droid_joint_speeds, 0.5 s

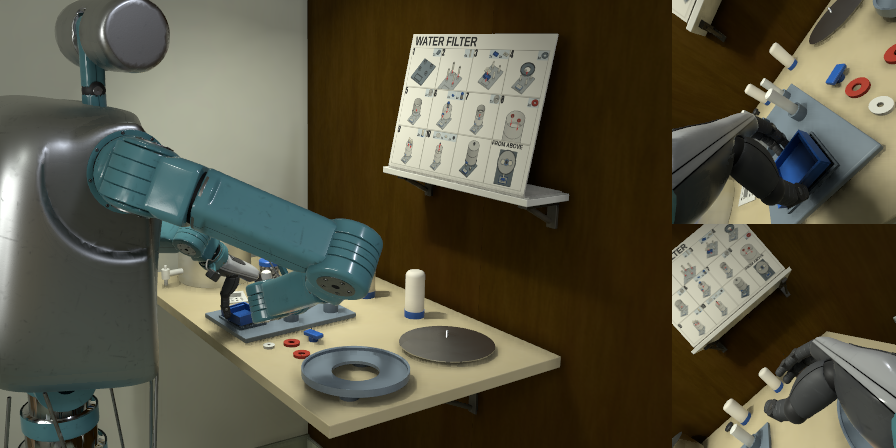R joints 77 34 -117 115 -36 -75 -159, 522 -45 163, 57 81 -14, 82 -58 -4, 36, tips 15 21 124, 23 72 125, 6 72 125. L joints 33 40 -59 125 -2 -91 62, 440 195 43, 8 20 -98, -100 -4 -9, 53, tips 15 -10 124, 24 -78 125, 7 -78 126. Torso joints 251. Base. Camera -273 -1287 618, 53 82 -23, 84 -54 1

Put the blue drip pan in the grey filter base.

[0.00, 0.00, 0.00, 0.00, 0.00, 0.00, 0.00, 0.62, 0.000, 0.000, 0.000, 0.000, 0.000, 0.000, 0.000, 0.000, 0.000, 0.12, -0.10, -0.05, -0.13, 0.14, -0.13, -0.10, 0.60, 0.000, 0.000, 0.000, 0.000, 0.000, 0.000, 0.000, 0.000, 0.000, 0.000, 0.000, 0.000, 0.000]
